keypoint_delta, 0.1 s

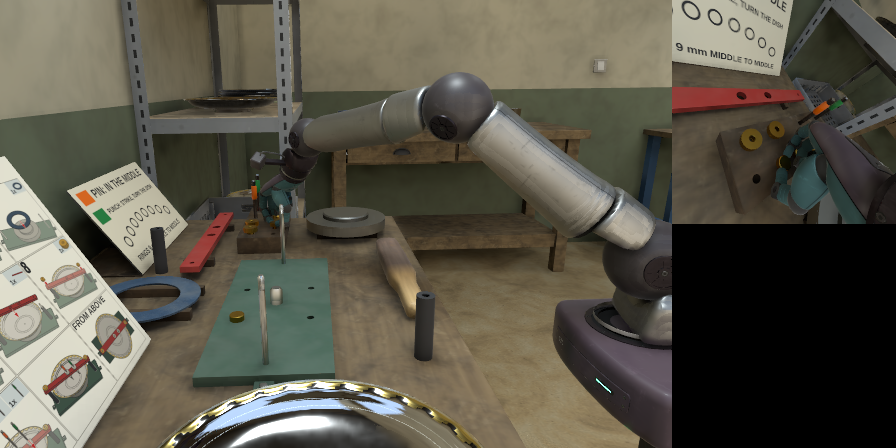R -140 309 1047, 0 100 0, -64 0 77, 7, tips 18 30 106, 18 62 108, 7 43 69, -10 40 61, -21 39 56. Base. Camera 1147, 0 28 96, 100 1 0

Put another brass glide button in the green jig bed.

R490477490496500506505500494t500507496i502489495m500500497r500500497l501500499 B500500500
